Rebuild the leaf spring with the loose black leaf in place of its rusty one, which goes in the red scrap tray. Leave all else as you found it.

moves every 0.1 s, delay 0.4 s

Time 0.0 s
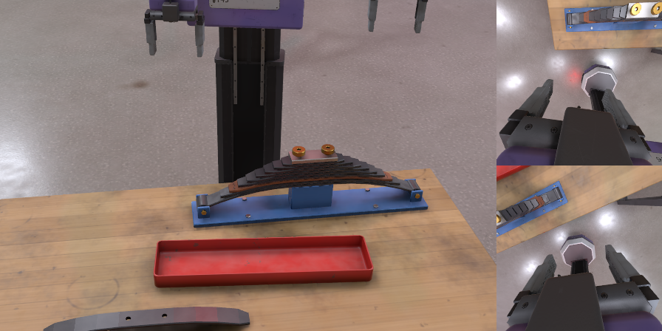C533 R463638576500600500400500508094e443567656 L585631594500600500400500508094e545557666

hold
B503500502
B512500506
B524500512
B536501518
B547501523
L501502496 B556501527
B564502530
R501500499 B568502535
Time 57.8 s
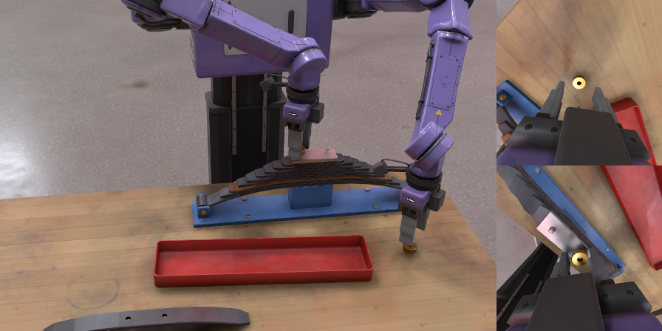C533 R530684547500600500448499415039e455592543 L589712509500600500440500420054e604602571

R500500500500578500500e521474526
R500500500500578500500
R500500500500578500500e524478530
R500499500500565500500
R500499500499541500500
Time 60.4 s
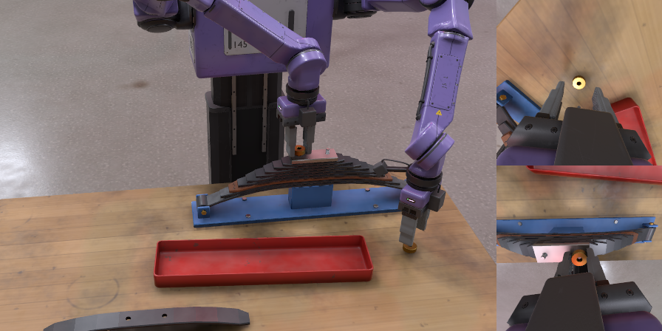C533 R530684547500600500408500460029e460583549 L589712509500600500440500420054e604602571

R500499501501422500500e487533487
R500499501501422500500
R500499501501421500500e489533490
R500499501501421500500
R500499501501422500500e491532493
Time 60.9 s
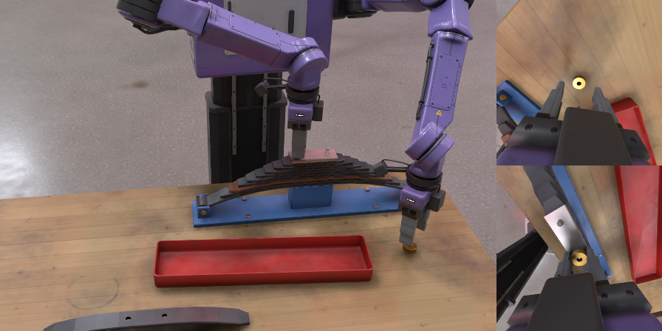C533 R530684547500600500496500400029e453596541 L589712509500600500440500420054e604602571

R500499501501422500500
R500499501500422500500e495529496
R500499501500422500500
R500499501500422500500e497528498
R500499501500422500500
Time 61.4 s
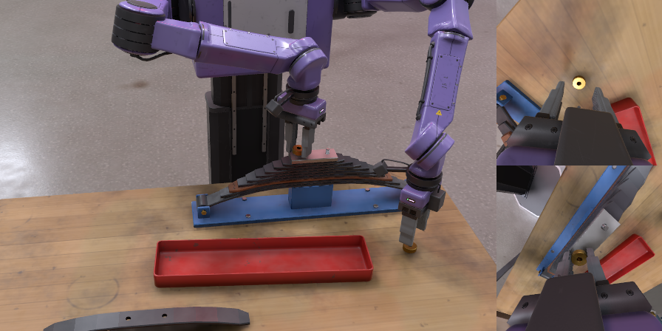C533 R530684547500600500588500453029e449608537 L589712509500600500440500420054e604602571

R500499501500422500500e497530499 Le500501499
R500499501500422500500
R500499501500422500500e498528501
R500499501500421500500e499528502
R500499501500421500500
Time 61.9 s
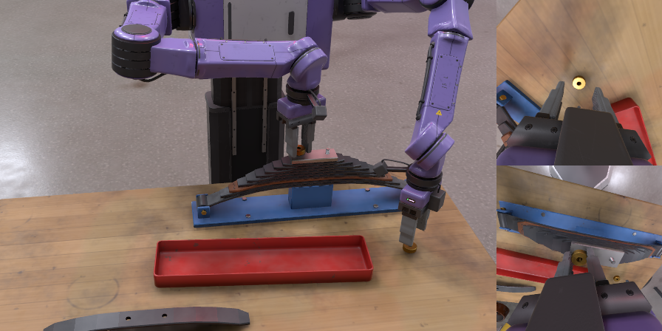C533 R530684547500600500581500559029e448620536 L589712509500600500440500420054e604602571

R500499501500426500500e502527504
R500499501500447500500
R500499501500471500500
hold
hold
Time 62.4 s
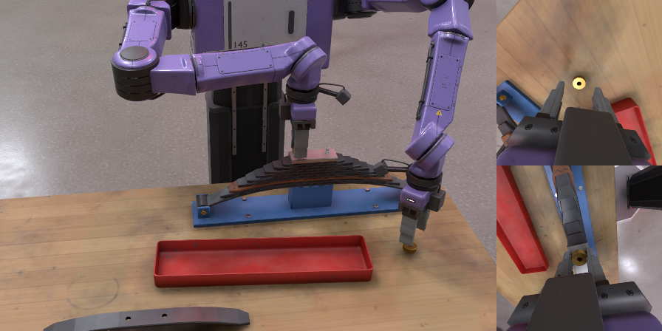C533 R530684547500600500482500598029e447631537 L589712509500600500440500420054e604602571

hold
R500499500500500500510
hold
R499500500500504500500
R499501500500525500500
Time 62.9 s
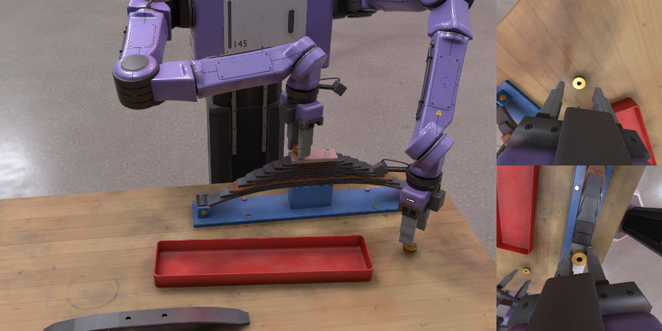C533 R530684547500600500448500586029e447636537 L589712509500600500440500420054e604602571

R499501499500549500500e498482497
R500500499500568500500e501478497
R500499500500576500500
R500499500500578500500e502475498
R500500500500578500500
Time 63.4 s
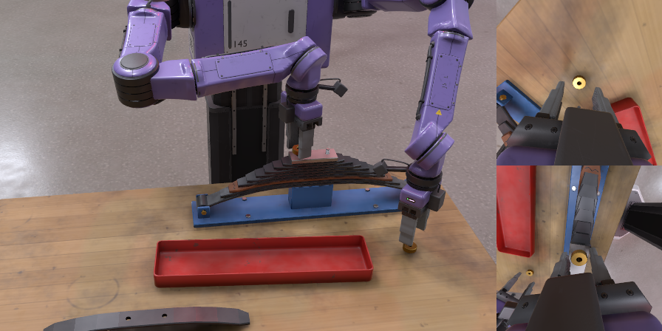C533 R530684547500600500460500592039e447636537 L589712509500600500440500420054e604602571

R500500500500578500500e500475499
R500500500500578500500
R500500501500578500500e502473501
R500500500500578500500
R500499500500578500500e503473503
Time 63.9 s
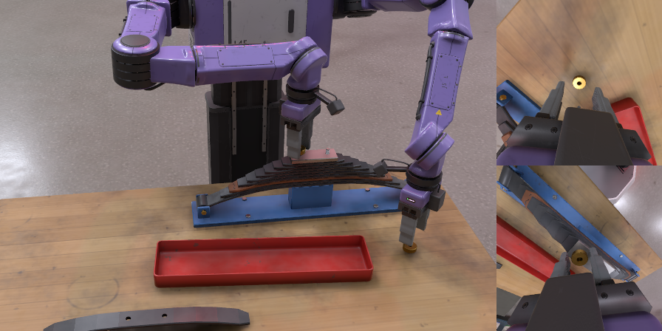C533 R530684547500600500562500579039e447625536 L589712510500600500440500420054e604602571

R500498500500579500500
R499499500500579500500e506472505
R499500500500578500500e506472506
R500500500500578500500
R500500500500578500500e508472508
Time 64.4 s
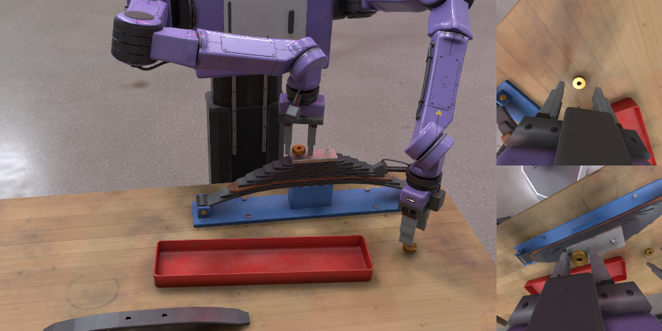C533 R530684547500600500598500479039e448613537 L589712509500600500440500420054e604602571

R500500500500578500500
R500500500500578500500e510472511
R499500500500578500500
R500499500500578500500e513471514
R500499500500578500500
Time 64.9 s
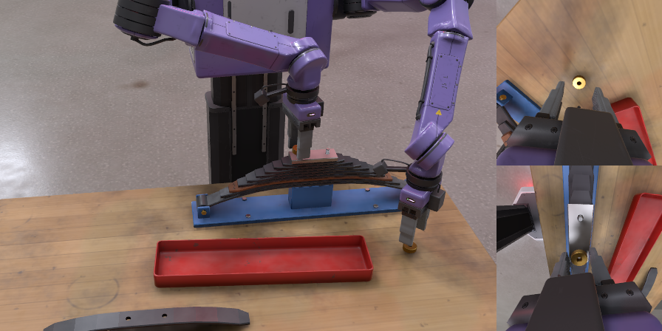C533 R530684547500600500523500403039e451601539 L589712509500600500440500420054e604602571

R500499500500578500500e516471518
R500500500500578500500
R500500500500578500500e519472523
R500500500500578500500
R500500500500578500500e522474526
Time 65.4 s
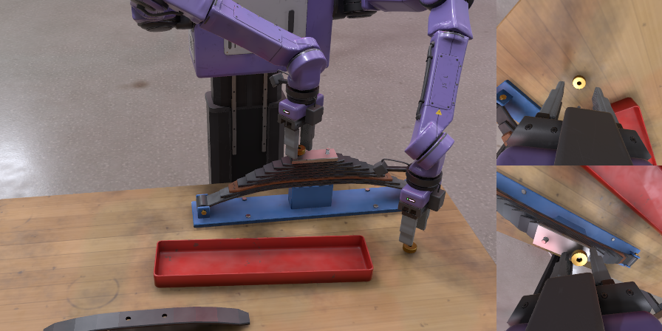C533 R530684547500600500422500437039e456589545 L589712509500600500440500420054e604602571

R500499500500578500500
R500499500500574500500e522479528
R500499500500553500500
R500500500500529500500
hold
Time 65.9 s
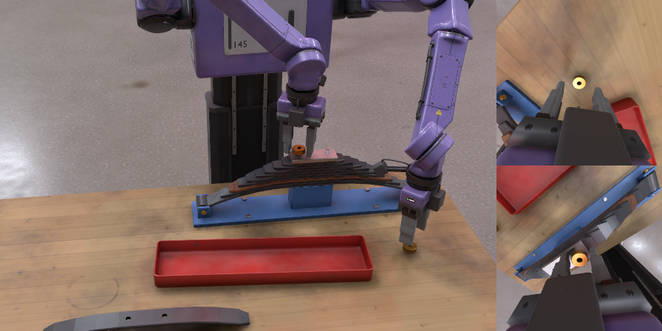C533 R530684547500600500410500543039e465577555 L589712509500600500440500420054e604602571

hold
hold
hold
R500500501500499500461
hold
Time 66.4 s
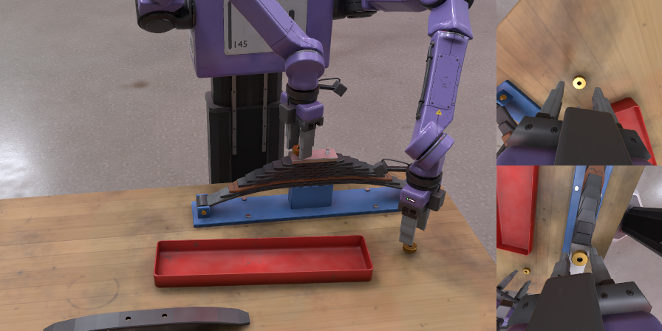C533 R530684547500600500449500586039e471571563 L589712509500600500440500420054e604602571

hold
hold
R500500500500487500500
R500500500500463500500e486510484
R500499500500440500500
R500499500500427499500e474523470
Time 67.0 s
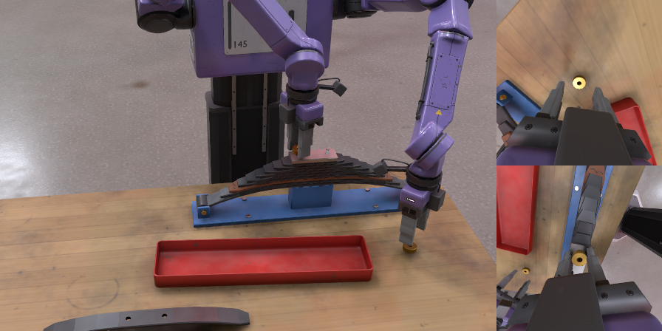C533 R530684547500600500448500585029e471571563 L589712509500600500440500420054e604602571

R500499500500423499500
R500499500500422499500e474529471
R500499500500422500500
R500499500500422500500e478532475
R500499500501422500500
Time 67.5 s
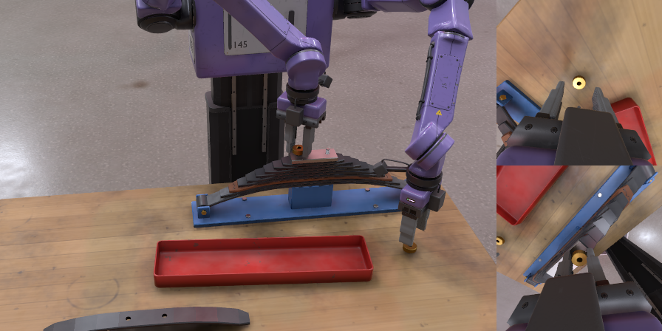C533 R530684547500600500407500537029e466575557 L589712509500600500440500420054e604602571

R499499500501422500500e481532480
R499499500501422500500e484532483
R499498500500422500500
R499498500500422500500e487532487
R499498500500422500500
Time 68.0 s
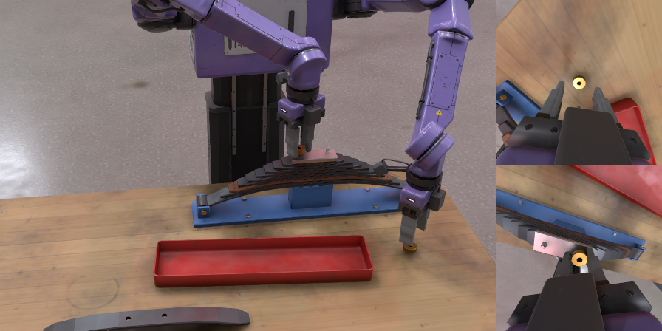C533 R530684547500600500427500432029e457587546 L589712509500600500440500420054e604602571

R499498500500422500500e489532490
R499498500500423500500
R499498500500422500500e492530493
R499498500500422500500
R499498500500422500500e493530495
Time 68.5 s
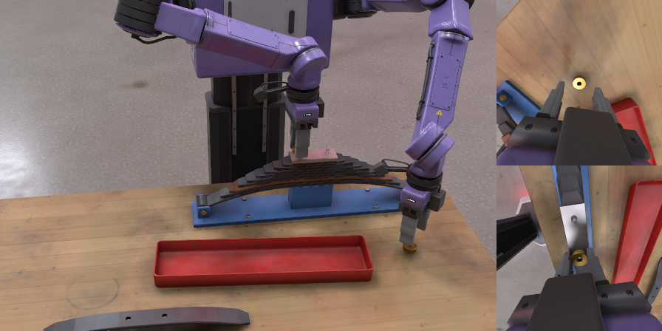C533 R530684547500600500529500404029e452600540 L589712509500600500440500420054e604602571

R499498500500422500500
R500497500500422500500e495530497
R500497500500422500500
R500497500500422500500e497527499
R500497500500422500500
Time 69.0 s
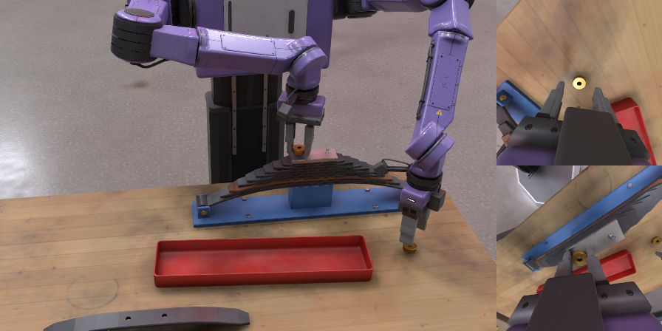C533 R530684547500600500599500484029e448612537 L589712509500600500440500420054e604602571

R500497500500422500500e499527501
R500497500500422500500
R500497500500422500500e501529503
R500497500500422500500
R500497500500435500500
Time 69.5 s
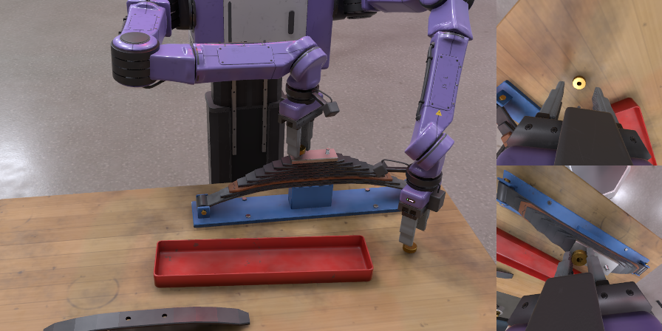C533 R530684547500600500558500582029e447624536 L589712509500600500440500420054e604602571

R500497500500459500500
R500499500500481500500
hold
hold
hold
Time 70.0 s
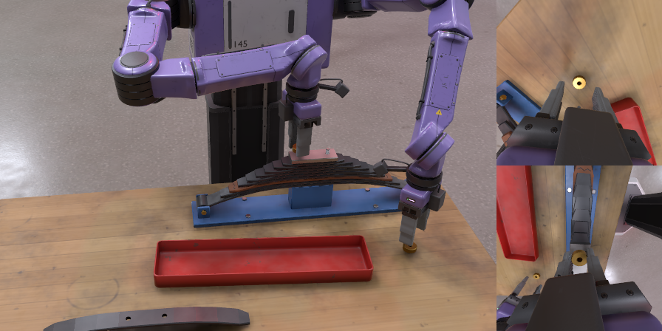C533 R530683547500600500457500590029e447635537 L589712510500600500440500420054e604602571

R500493501 L500493500
R499486500500501500500e501494499 L499486500
R496475499500502500500 L498472502500499500500
R490470497500505500500 L494461506500497500500
R478476491500510500500 L484453512500493500500e498463517
R465489486500516500500 L473453521500489500500e492459518
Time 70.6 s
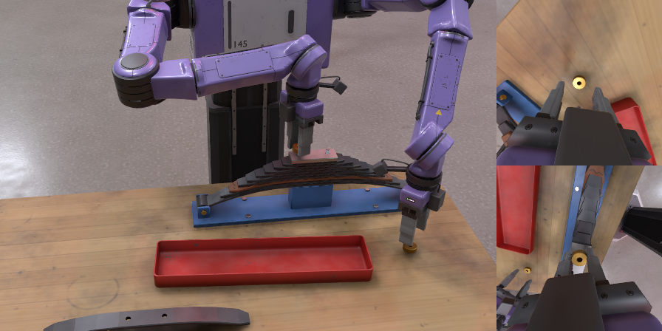C533 R530683547500600500449500586029e447635537 L589712509500600500440500420054e604602571

R451505480501523500500 L461461529500484500500e484458517
R442515476500527500500 L453469535501479500500e476458517
R436521474500529500500 L448475540501477500500e470460516
R435523474500530500500 L447477542501476500500e466462517
R435523474500530501500 L447478543501476500500e463463518
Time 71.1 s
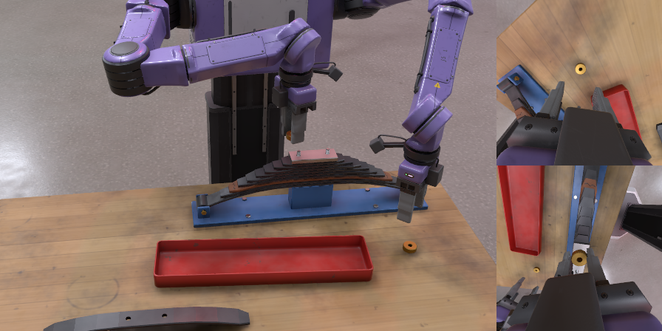C533 R525674544500600500457500590029e441629537 L585697513500600500445499417054e604590576

R436522474500530501500 L447478542501476500500e461466520
R436522474500530501500 L447478542500476500500e460469522
R436522473500530500500 L447479541500477500500
R436522474500530500500 L451483538500479500500
R436522474500530500500 L458489533501481501500
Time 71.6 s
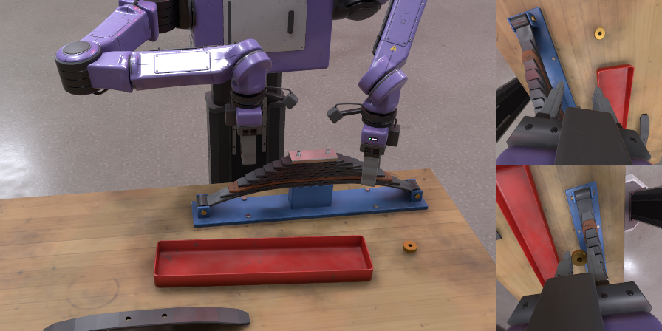C533 R499681534501600500497500600029e416632545 L565685528500600500473500404054e592573583

R436523474500530501500e470500533 L469503525501486501500
R436523473500530501500 L480518516501491501500
R436523472500529501500 L490531508
R436522472500529501500 L495536503500498500500
R436522473500530500500 L498532500
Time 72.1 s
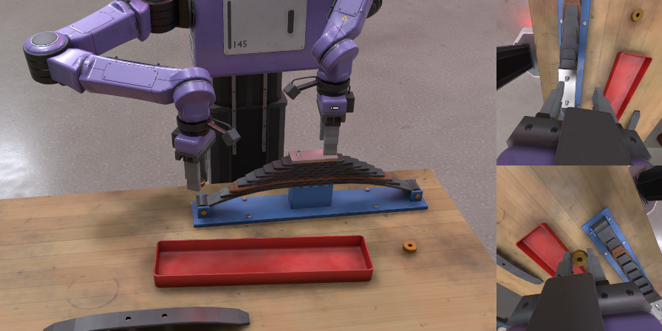C533 R473691523501600500539499592029e397632559 L544677544501600499504499400054e575561593

R435522474499530500500 L500525500
R435522474499530500500 L500514501
R436522474499530501500
R437522474500529501500e498504505
R440522475500528501500e501507500
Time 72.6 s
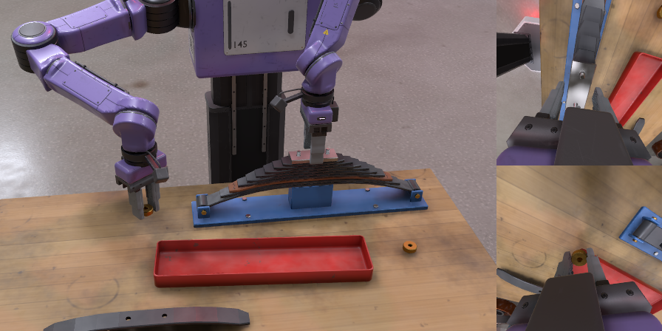C533 R446700511500600501574499567029e388631570 L538688548501600500513500401054e566564588

R449522479499524500500
R461523483499519500500
R477525490499511500500
R490526495
R498522499
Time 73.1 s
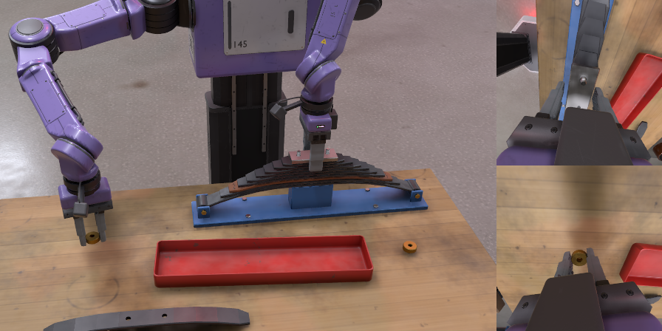C533 R420710500500600501595500530029e386632573 L538691548500600500513500401054e564566586

R501515500
R501507500
L500500500
hold
hold
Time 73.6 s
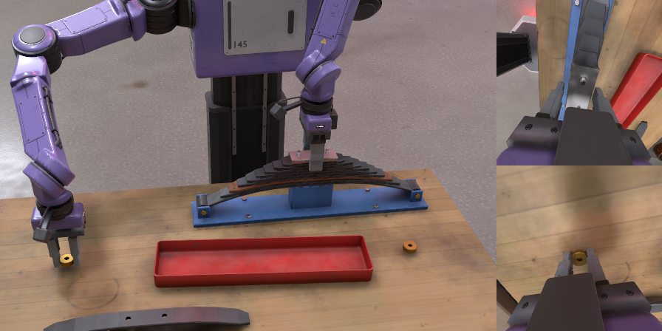C533 R409720496500600500599500513029e388635571 L538691548500600500513500401054e565566586

R500501500500500500525 L500500500500500500460
L500500500500500500460
L500500500500500500460
L500500500500500500490
R500497500 L500500500500500500490
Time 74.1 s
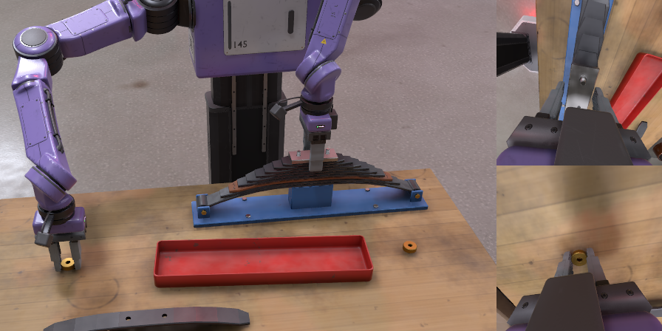C533 R409722496500600500599500514029e388635571 L538691548500600500513500401054e565566586

R500492500 L500500499500500500490
R500484500 L501498499
R500475500 L501494499e508498501
R501472500 L500491500e508496503
R501474500 L500491500e507496503
R500482501 Le503497503
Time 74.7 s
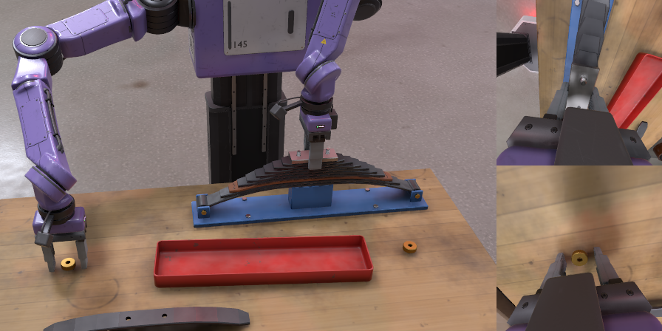C533 R409721496500600500599500514054e388635571 L538691548500600500513500401040e565566586

R499490501
hold
hold
hold
hold
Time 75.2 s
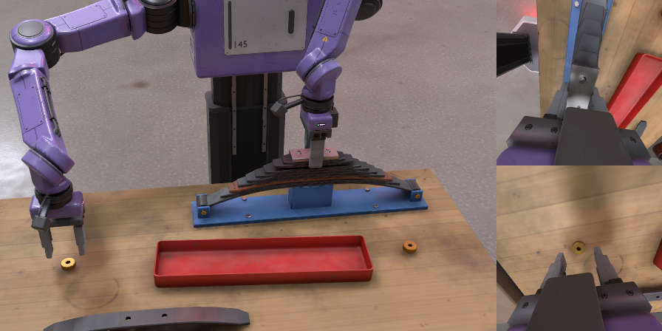C533 R409712496500600500599500514054e386632573 L539690548500600500513500401040e566566586

hold
hold
R506498503500502500500 L500490501
R514496506500505500500 L500482501
R528491512500510500500 L500469501
R541488518500515500500 L500460500
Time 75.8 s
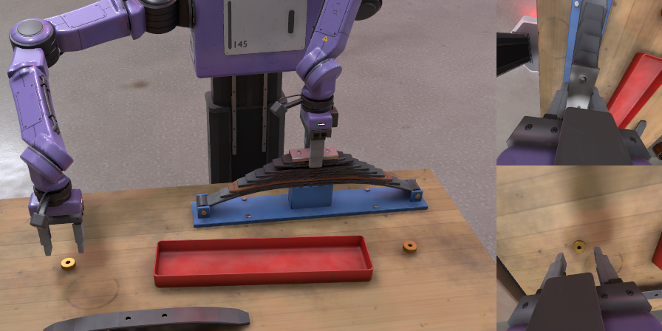C533 R409711496500600500599500514054e386632573 L538690548500600500513500401040e567566586

R554484523500519500500e500500500 L503454500
R562482526500521500500 L508452498
R566481527501522500500 L519463494
R566481527501523500500 L532480490
R567481527501524500500 L546502486e529505496
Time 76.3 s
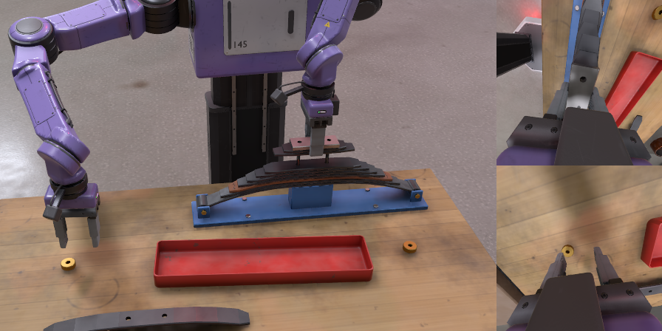C533 R419708499500600500600500502054e386631574 L538681548500600500513500401040e569562591

R567481527500524500500 L556518482e531512487
R567481527500524500500 L562527481
R567481527500524500500e520504473 L565530481
R566481528500523499500e525503470 L565531482
R566481528500523499500e530502467 L565531481
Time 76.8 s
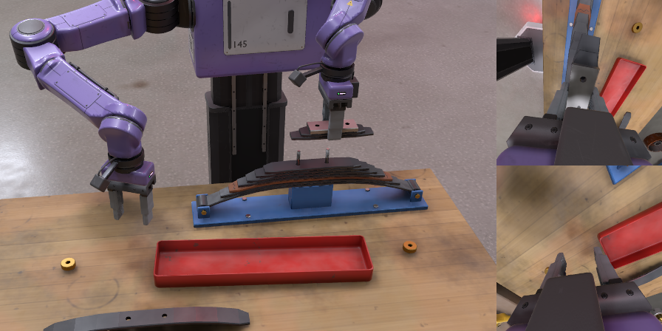C533 R445700510500600500595500470054e388631571 L549672545500600500513500401040e578558598

R566481528500523499500e535498465 L564531481
R566481527501524500500e540495463 L562532481
R567481528501524500500e545492463 L554536484
R566481528501524500500e551487464 L544540488
R566481528500524499500e555484467 L529543492
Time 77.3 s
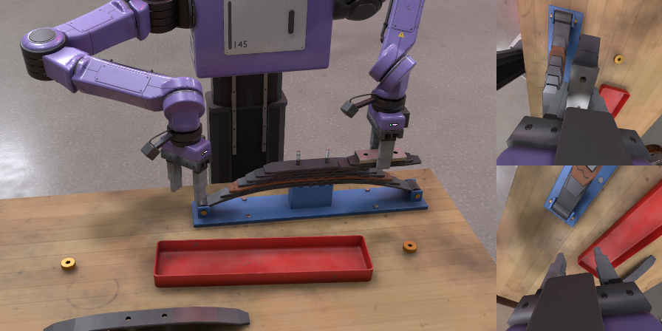C533 R473693522500600499580500440054e396631559 L576685536500600500513500401040e592567591

R565481527500524499500e559481471 L517543495
R565481528500524499500e561481475 L507542498
R565480528500523499500e564480480 L502539500
R565481528500523499500e567478486 L499535501
R564483527500522499500e564480491 L499531501
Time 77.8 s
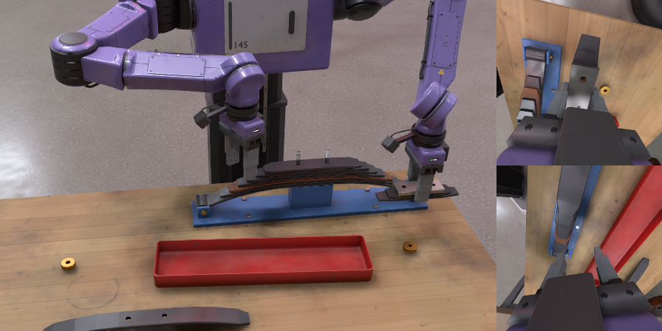C533 R501685533499600500556500417054e415627544 L595703531500600500513500401040e603580583

R556490523500520499500e557486496 L498522501
R545498519500516499500 L499512500
R529515513500511499500 L498504501
R515528507500506499500 L498500500500500500500
R505538502e508524499 L499498500
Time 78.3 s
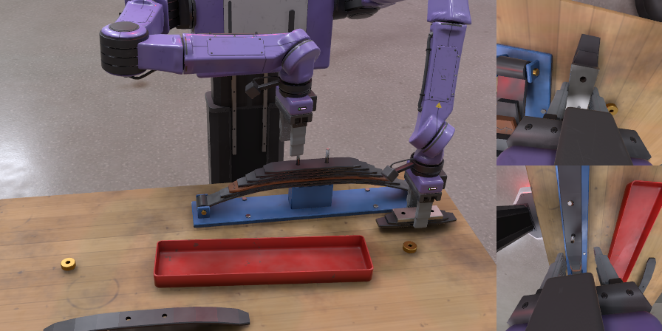C533 R528678544499600500526500403054e442619536 L597719531500600500513500401040e603592574

R501540500e503527500 L499498500
R500535500e500524500
R500527500e502517501
R499516501e500510500
hold
